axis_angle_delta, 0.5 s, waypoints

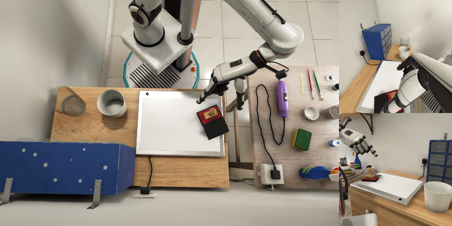R 153 539 215, 46 34 -82, 60 -80 1, 97, tips 21 -15 175, 21 145 177, 9 62 105, -14 58 93, -31 56 84. Camera 443 561 944, -16 -17 -97, -72 69 0

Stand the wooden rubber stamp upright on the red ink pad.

done
